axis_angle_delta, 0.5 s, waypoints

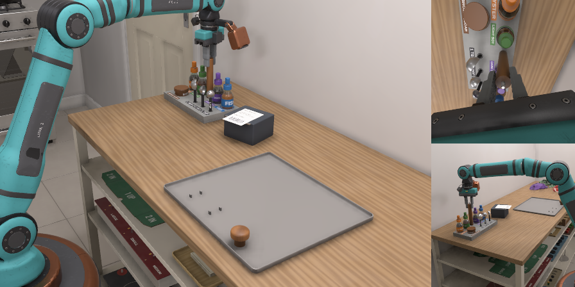R 782 393 163, 0 0 -100, 83 56 0, 24. Base. Camera 275 -1255 680, 28 86 -44, 95 -31 0

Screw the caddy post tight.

position: 0.1 0.0 0.0; rotation: 0.00 0.00 -1.00 54.9; gripper: 1.5
base: 0.0 0.0 0.0
